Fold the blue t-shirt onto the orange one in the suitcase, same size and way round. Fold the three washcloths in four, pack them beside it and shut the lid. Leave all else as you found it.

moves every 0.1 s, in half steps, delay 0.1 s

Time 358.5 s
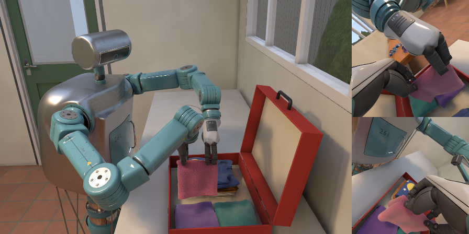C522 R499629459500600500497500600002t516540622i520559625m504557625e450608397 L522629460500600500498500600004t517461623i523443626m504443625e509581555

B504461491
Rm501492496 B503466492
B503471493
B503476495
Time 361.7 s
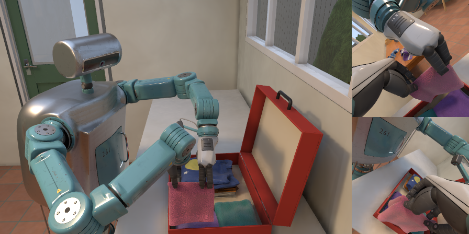C522 R494629434500600500501500600002t516540622i520559625m504557625e442608374 L516629434500600500501500600004t517461624i523443626m504443625e507581529

R502502472493498501500 L505500472496498501500
R504502465490498501500 L506502464496498501500
R506504464490498501500 L506506464494498500500
R504506465489498499500 L507506468493498498500
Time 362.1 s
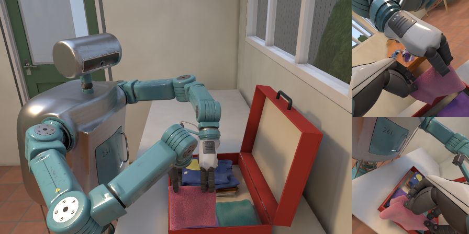C522 R495630427500600494499506600002t516540622i520559625m504557625e442606373 L517630427500600497500503600004t517461623i523442626m504443625e505583523

R504508468489498499500 L507506468494498500500
R504510471489498499500 L505508469494498500500
R505512472489498499500 L505512472493496498500
R502514477489498499500 L505514478493496498500
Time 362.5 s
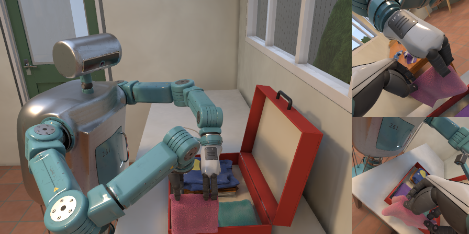C522 R496632420500599486498514599002t516540623i520558625m504556625e441606372 L518632421500600492498508600004t517461623i523442626m504443625e503586518

R501518483489498499500 L503518482494498500500
R500530484490500501500 L503530485494500500500
R501542486490500501500 L503540485494500500500
R501548489490500501500 L502548487494500500500e498526494
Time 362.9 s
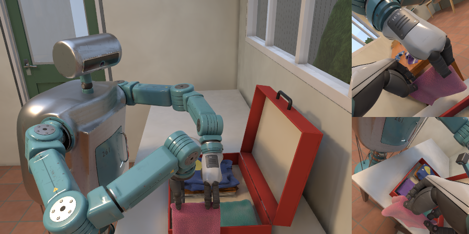C522 R496638416500598479497521598003t516540623i520558625m504556625e440607372 L518638417500599489498511599004t517461623i523442626m504443625e503591516

R499550493492500499500 L501548492494500500500
R500544500494500500500 L502544499
R498534507494500500500 L501534507497500500500e505534509
R498526520494500500500 L501526520497500500500
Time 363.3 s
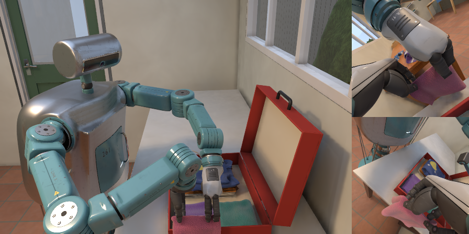C522 R496646416500597475497525597003t516540623i520558625m504556625e440610372 L518646416501599486498514599004t517461623i523442626m504443625e502595516

R499522533 L500522531
R499520545497500500500 L501520544497500500500
R497520552497500500500 L500520552
R498518559497500500500 L500518558
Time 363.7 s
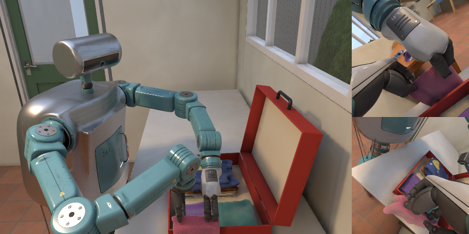C522 R496651424501596471498529596003t516540623i520558625m504556625e443613376 L518651425501599484498516599004t517461623i523442626m504443625e507599526

R497518561497500500500e527506522 L498516559498500501500
R497518561497500500500 L498518559
R497518558497500500500 L498518557
R497520552 L499520551500500500500
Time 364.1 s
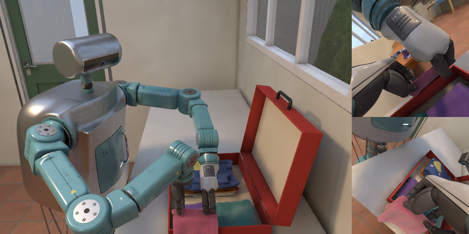C522 R496655436501595469498531595003t516540623i520558625m504556625e449615381 L518655436500599483498517599004t517461623i523443626m504443625e510600539

R498522547 L499520548e505502546
R498522544 L499522545e504502541
R498522544 L501520544e501504541
R498522544 L499522543e500508540
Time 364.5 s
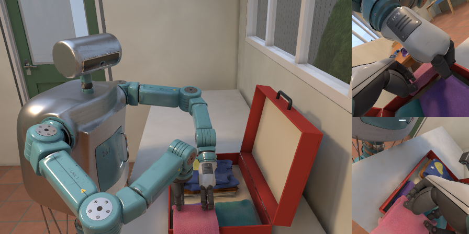C522 R495659445501595469498531595003t516540623i520558625m504556625e452618386 L518659446500599483498517599004t517461623i523443626m504443625e510601548

R498520541 L499520543500500500500e500508540
R497522539 L498522541e498508538
R498522538 L501520538
R499520535 L500520537
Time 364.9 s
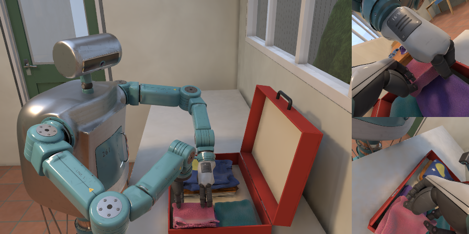C522 R495663453501595469498531595003t516540623i520558625m504556625e455620389 L517663453501598483498517598004t517461623i523443626m504443625e510603554

R499520535 L499522535
R497522534 L500522534
R499522533 L500520531
R499520530 L499520530
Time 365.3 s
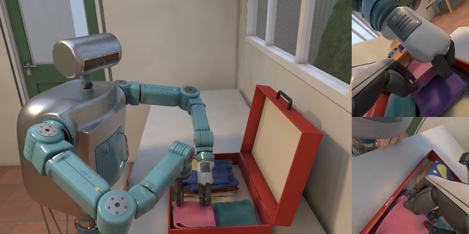C522 R495668461501595469498531595003t516540623i520558625m504556625e458623396 L517668461500599483498517598004t517461623i523443626m504443625e509605562

R498518528 L501520528
R498518525 L501518526
R498518525 L501518526
R500518524 L500518524
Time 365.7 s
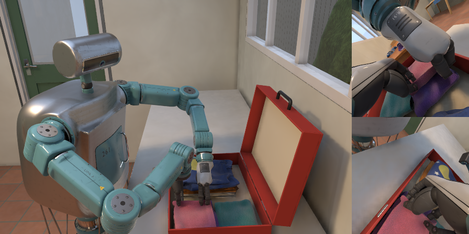C522 R495672466501595469498531595002t516540623i520558625m504556625e459625400 L517672467500599483498517598004t517461623i523443626m504443625e508607567

R498516520 L500516521
R498510513 L500510513
hold
hold
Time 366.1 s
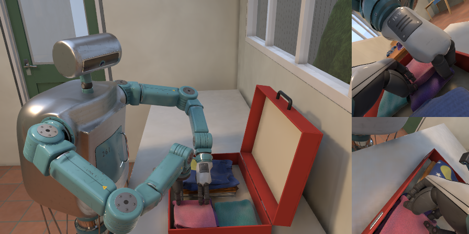C522 R495674469501595469498531595002t516540623i520558625m504556625e460627402 L517674470500598483498517598004t517461624i523443626m504443625e507608569

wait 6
R499498498503500500500
R500496497506500500500t501517494i500486495m500495498 L502498499503500500500t500481492i497514494m501507497
R500496497506500500500t500505498i500494498m500500499 L502496499506500500500t499493498i497505498m500501499
R500496500506500500500t499495501i501501500m500504500 L502496499t498502500i498499499m500498500
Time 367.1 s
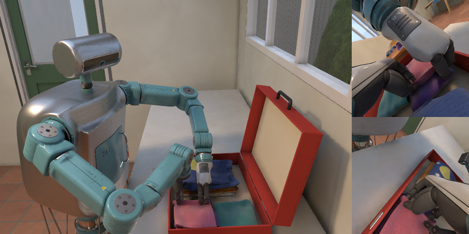C522 R495674469501596471498529596003t517540623i521558625m504556625e459627401 L517674470500599484498516599004t517462624i523442626m504443625e507608569

R500496500506500500500t499490501i501505500m500507500 L502498499504500499500t498508501i499494500m500493500
R499496498506500500500t499493502i501503500m500504501 L502496496504500499500t499505500i499498499m500497500
R500496497506500500500t499490501i500507500m500506501 Lt499509500i499493500m500492500
R502496499507500499500t500496500i500503500m500502500 L500496497504500502500t500503500i500496500m500498500
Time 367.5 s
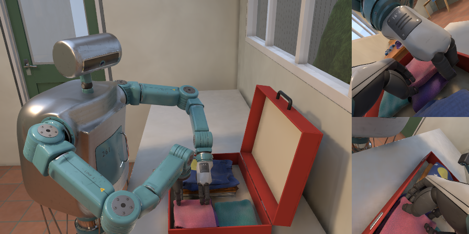C522 R494673469500597475497525597018t515530625i522563625m504563625e458627400 L517673469501599487498513599017t515469624i521438625m504437625e508607567

R502496499507500499500t500495500i500505500m500505500 L499496498t500506500i500493500m500495500
R500490497506500500500t501500500i500501500m500502500 L500492497504500499500t500502500i500497500e505486493
R500468494508506501500t500497500i500503500m500504500 L500482497504498499500t500503500i500497500m500497500e505478493
R502444490513510500500t500499500m500502500 L502470499506496500500t500502500m500498500
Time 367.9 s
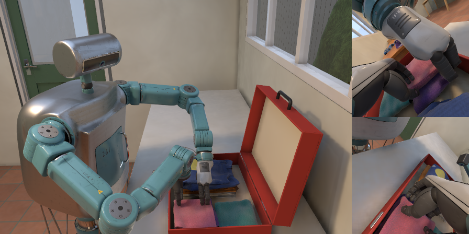C522 R494671469500598480498520598025t515527625i521567625m504567625e457628398 L517672469501599490498510599026t515473624i521432625m504433625e508605566

R503432485517512499500t500497500i500503500m500503500 L501462502504494502500
R503434482518514500500 L503460503506494500500t500502500i500499500m500498500
R504444480514518498500t500498500i500502500 L504458502506496500500
R503454479510522494500t500498500m500501500 L503460503506494500500i500499500
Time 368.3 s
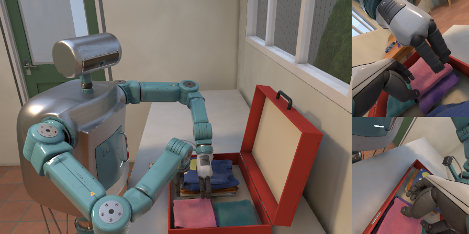C522 R495658466500600492508508599030t515524625i521569625m504570625e455625392 L518664469501600493494507600030t515475624i521431625m504431625e509600566

R502458477509526492500m500501500 L504464505506492500500
R503458476506530492500t500498500i500502500m500502500 L505468506503490500500t500501500i500499500m500499500
R506458474506532492500 L506468508503486500500
R505458472507532489500t500498500m500502500 L506470510501482502500t500501500i500499500
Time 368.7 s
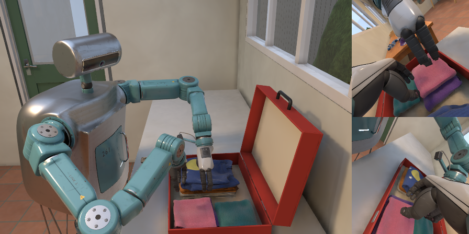C522 R496647461505600497530501595034t515522624i521572625m504572625e449622384 L519656471501600497486503599032t515476624i521430625m504430625e509594567

R504458468507532489500m500501500 L505470512500482500500
R505458466507534489500t500498500i500501500m500501500 L505470515500482500500t500501500i500499500m500499500
R507458465508536491500e473480468 L507470518501482502500e496474514
R506460464508536491500i500502500m500502500 L506470519501480502500t500501500i500499500
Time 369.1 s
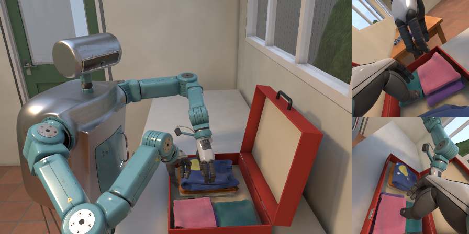C522 R498638454513599500553493585037t515521624i522573625m504573626e443619378 L520649474500600497473503596033t515477624i521429625m504429625e509590570

R507462459507536489500m500501500 L505470522501480502500
R506462458508536488500t501498500i500502500m500502500 L508470525500480500500t500501500i500499500m500499500
R508464457508536488500 L508474528502480499500
R508466454507536489500t500498500 L509474529502480499500t501502500i500499500
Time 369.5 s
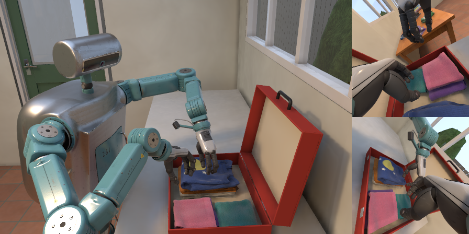C522 R499630445521598502572483567041t515519624i522575626m504575626e436616372 L522643479501600498458503591035t515478624i521428625m504428625e507586575

R509470453507538489500m500501500 L508474530501480502500
R510472450507538489500t500498500i500502500m500502500 L507476533501480502500m500499500
R510474450507536489500m500501500 L509478535501480502500
R510476450508536488500t500498500m500502500 L508480538501480502500t500501500i500499500
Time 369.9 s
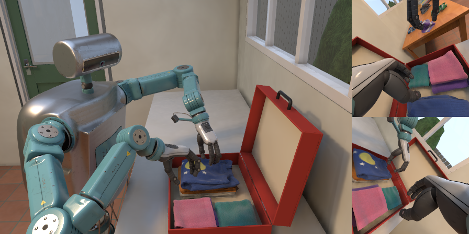C522 R501625436528596500585475547044t515518624i522576626m504576626e431614369 L523638485501600498447502585037t515479624i521427625m504427625e505584579

R511478448508536488500m500501500 L510482539500480500500
R510480447507534489500i499501500m500501500 L507484539502482499500m500499500
R510484447506534492500t500499500 L507486539503482500500
R510486447506534492500t500498500i500502500m500501500 L508488540501482502500t500501500i500499500e484488524
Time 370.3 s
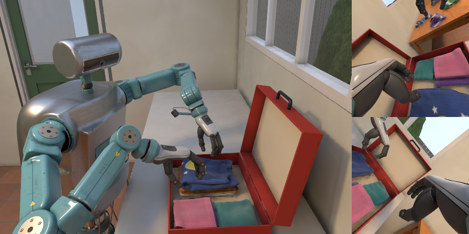C522 R504620425535593497591466523046t515516624i521577626m504578626e426613367 L525635493501600499436501576039t515480624i521427625m504426625e502583585

R511490448505532490500 L510488539500482500500
R511492448505530490500m500502500 L508490540500484500500m500499500
R510492450505528490500i500501500 L508492540501484502500
R509494453505526490500t500499500i500501500 L507496539501486502500t500501500
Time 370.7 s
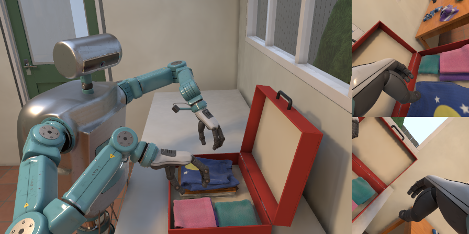C522 R506618412541591492591459497049t515515624i521579625m504579626e421613365 L527632503500600499425501567040t515481624i521426625m504425625e498582592

R511496454506526492500 L507498536501486502500
R511498454505524493500t500499500i500501500m500501500 L509498535502486499500i500499500
R509500458503522495500 L507498533502488499500
R507500462503520495500 L505498530500490500500
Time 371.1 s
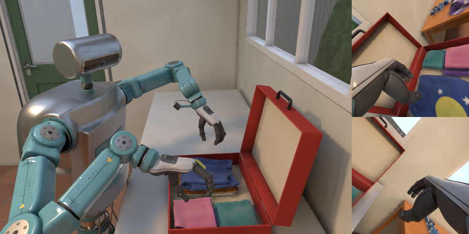C522 R508617404544589489587455482051t515514624i521580625m504580626e419614365 L528632509501600500420501560041t515481624i521425625m504425625e495582596

R505498478502512496500 L503498519
R502500493 L502500506501498502500
hold
hold
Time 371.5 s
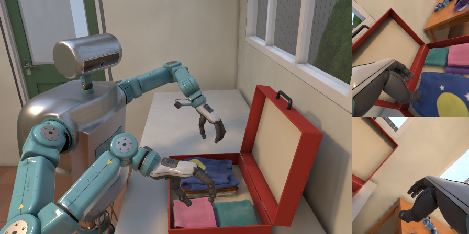C522 R509617400545588487585453475051t515514624i521580625m504580626e418614365 L529632513500600500418500557041t515481624i521425625m504425625e493583599

R500500500
B499503502
B498511508
B496523517
B493536527
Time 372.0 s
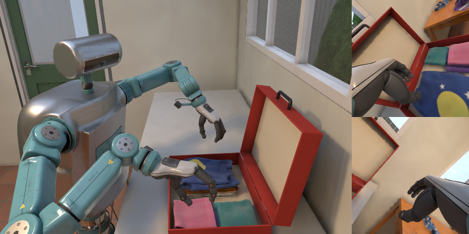C522 R511617404545588488585453476051t515514624i521580625m504580626e422614370 L529631517500600501417499556041t515481624i521425625m504425625e491583606

B491546534
B489553540
L498500501 B487558544
B486561546
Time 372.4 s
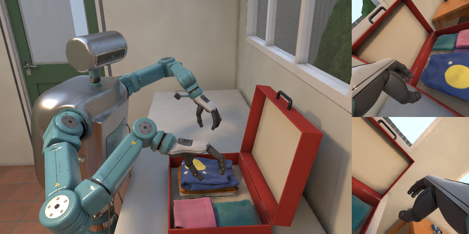C522 R521617433546588492587453485051t515514624i521580625m504580626e434614389 L528632548500600500412500548041t515481624i521425625m504425625e483583629

B487561546
B487559545
B488554541
B490547536
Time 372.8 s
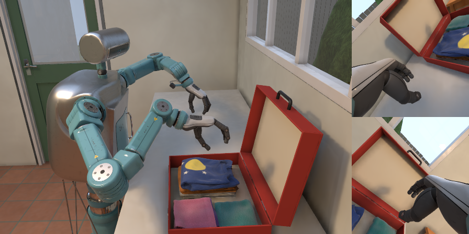C522 R531617484547588499588453498051t515514624i521580625m504580626e453614430 L520632598500600500406500533041t515481624i521425625m504425625e461583675

B492538529
B495528521
B497516512
hold
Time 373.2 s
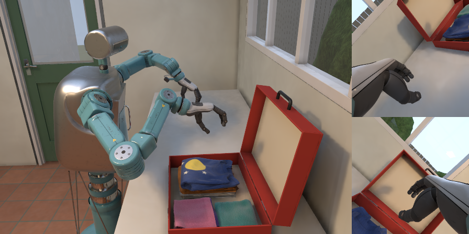C522 R532617511547588502588453506051t515514624i521580625m504580626e459614447 L512632623500600500403500526041t515481624i521425625m504425625e449583692

hold
hold
hold
hold
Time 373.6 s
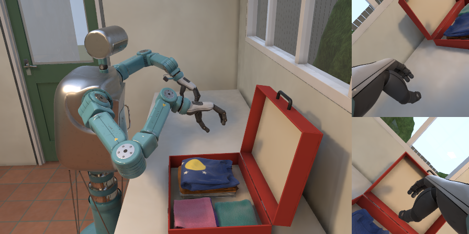C522 R532617510547588503588453506051t515514624i521580625m504580626e459614446 L512632623500600500403500525041t515481624i521425625m504425625e450583692

hold
hold
R500498500 L500498500
R498490501e498500504 L500490500e500504500
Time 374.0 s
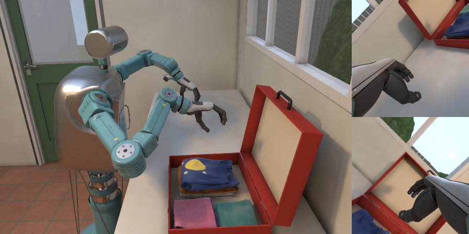C522 R532617510547588503588453506051t515514624i521580625m504580626e459614446 L512632623500600500403500525041t515481624i521425625m504425625e449583692

R498478501e498496507 L500478500e500504500
R499468498e495486510 L497468500e496494498
R499460498e493476511 L497460500e495484497
R500450500e495468512 L500450500e495476497
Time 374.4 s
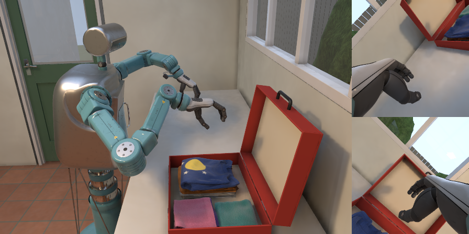C522 R532611511547588503588453506051t515514624i521580625m504580626e458611448 L512626623500600500403500525041t515481624i521425625m504425625e449581692

R498442501e499464514 L500444500e495472494
R500442500e499464511 L500444500e495468494
R500450500e496464511 L500450500e496468495
R500456500e494464508 L500456500e496468495
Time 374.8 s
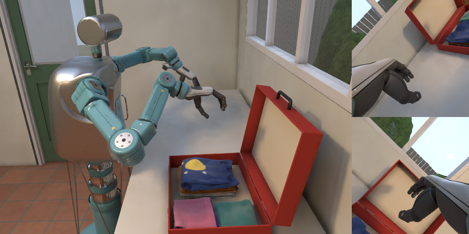C522 R532601511547588503588453506051t515514624i521580625m504580626e458605451 L512616623500600500403500525041t515481624i521425625m504425625e448577691

R500458500e492464506 L500458500e495466497
R500456500e492464506 L500456500e496466495
R500456500e494464508 L500456500e496466495
R500456500e495462507 L500456500e496466495
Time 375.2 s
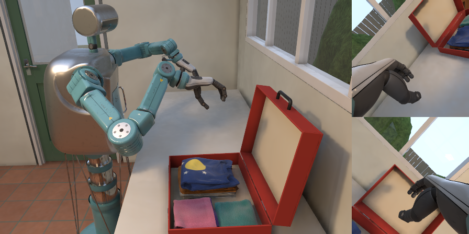C522 R532591511547588503588453506051t515514624i521580625m504580626e457597452 L512606624500600500403500525041t515481624i521425625m504425625e447569690

R500458500e495464507 L500458500e496468495
R501458502e495466507 L502458499e496470495
R501456502e497464508 L502456499e498468494
R500456500e497464508 L500456500e498468494
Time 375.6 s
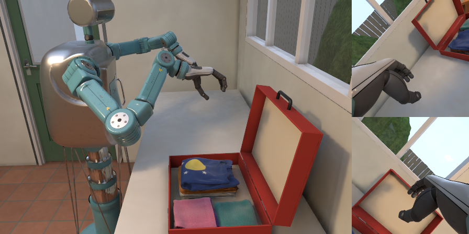C522 R532581511547588503588453506051t515514624i521580625m504580626e456588455 L512596623500600500403500525041t515481624i521425625m504425625e447561688

R502458499e495466507 L500458500e496470495
R502458499e497466508 L500460500e498472494
R501460502e497468508 L500460500e498472494
R500464500e495470510 L500464500e498476494
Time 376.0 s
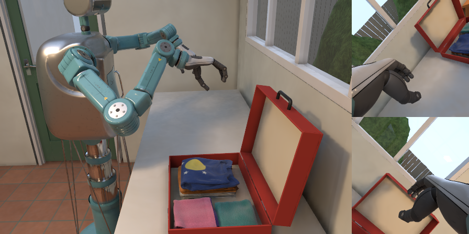C522 R532572511547588503588453506051t515514624i521580625m504580626e455580456 L512587623500600500403500525041t515481624i521425625m504425625e446555687

R500472500e491474508 L500472500e498480494
R500482500e494486508 L502482499e498492494
Re498500507 Le500506494
R503500500 L501500502
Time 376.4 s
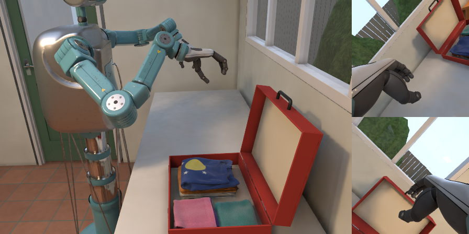C522 R532567511547588503588453506051t515514624i521580625m504580626e454577458 L512582623500600500403500525041t515481624i521425625m504425625e446553686

R503500500
hold
hold
R502498499
